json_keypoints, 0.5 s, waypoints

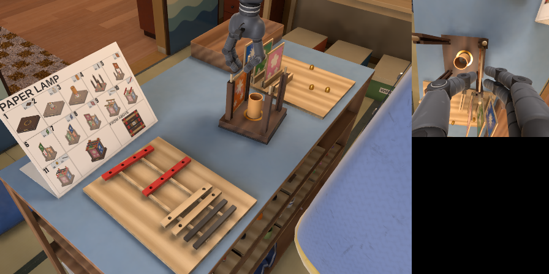R 758 -268 208, 4 1 -100, 91 42 4, 14, tips 0 -19 176, 15 17 178, -15 18 178. Base. Camera 29 404 797, 60 -43 -68, -58 -81 0
{"arm": {"points": [752.9, -270.2, 327.6, 742.8, -275.5, 207.0, 773.3, -261.4, 208.5], "thumb": [0.0, -18.6, 176.1], "index": [15.2, 17.4, 177.6], "middle": [-15.2, 17.5, 178.1]}, "base": [0.0, 0.0, 0.000]}

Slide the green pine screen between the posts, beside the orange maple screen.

{"arm": {"points": [801.4, -354.2, 373.0, 787.4, -359.4, 252.6, 821.2, -346.4, 253.6], "thumb": [0.0, -20.2, 176.0], "index": [15.2, 19.0, 177.6], "middle": [-15.2, 17.6, 178.0]}}
